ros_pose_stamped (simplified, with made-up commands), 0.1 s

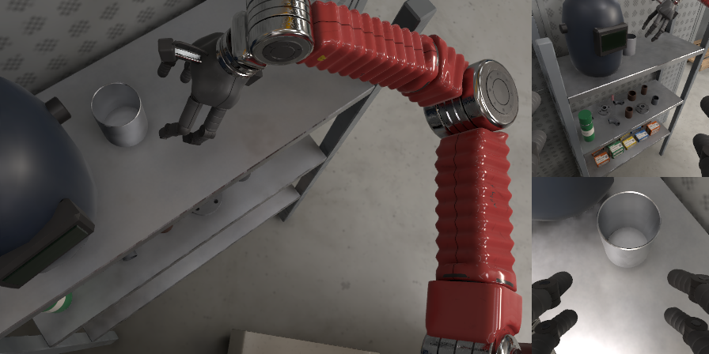R 453 -534 507, 51 13 -85, 24 -97 0, 78, tips 19 -47 147, 18 47 147, -18 47 147, -18 -47 147. L 449 112 657, 19 -91 -37, -98 -21 0, 126, tips 18 74 147, 18 -74 147, -18 -74 147, -18 74 147. Camera 345 -240 1197, -5 -29 -96, -98 -16 10
right_pose: {position: {x: 0.4527, y: -0.5338, z: 0.5074}, orientation: {x: -0.955, y: -0.114, z: -0.271, w: 0.035}}
right_gripper: {position: 0.0780}
right_thumb: {thumb_x: 0.0185, thumb_y: -0.0470, thumb_z: 0.1470}
right_index: {index_x: 0.0184, index_y: 0.0470, index_z: 0.1466}
right_middle: {middle_x: -0.0184, middle_y: 0.0468, middle_z: 0.1468}
right_ring: {ring_x: -0.0184, ring_y: -0.0470, ring_z: 0.1471}
left_pose: {position: {x: 0.4487, y: 0.1122, z: 0.6573}, orientation: {x: 0.644, y: -0.522, z: 0.435, w: 0.352}}
left_gripper: {position: 0.1261}
left_thumb: {thumb_x: 0.0184, thumb_y: 0.0740, thumb_z: 0.1466}
left_index: {index_x: 0.0184, index_y: -0.0741, index_z: 0.1465}
left_middle: {middle_x: -0.0184, middle_y: -0.0741, middle_z: 0.1465}
left_ring: {ring_x: -0.0184, ring_y: 0.0741, ring_z: 0.1465}

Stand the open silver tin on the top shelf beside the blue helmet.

right_pose: {position: {x: 0.4875, y: -0.5356, z: 0.5127}, orientation: {x: -0.959, y: -0.137, z: -0.245, w: 0.035}}
right_gripper: {position: 0.0862}
right_thumb: {thumb_x: 0.0185, thumb_y: -0.0514, thumb_z: 0.1470}
right_index: {index_x: 0.0184, index_y: 0.0510, index_z: 0.1465}
right_middle: {middle_x: -0.0184, middle_y: 0.0507, middle_z: 0.1468}
right_ring: {ring_x: -0.0184, ring_y: -0.0510, ring_z: 0.1470}
left_pose: {position: {x: 0.4483, y: 0.1119, z: 0.6574}, orientation: {x: 0.643, y: -0.523, z: 0.435, w: 0.352}}
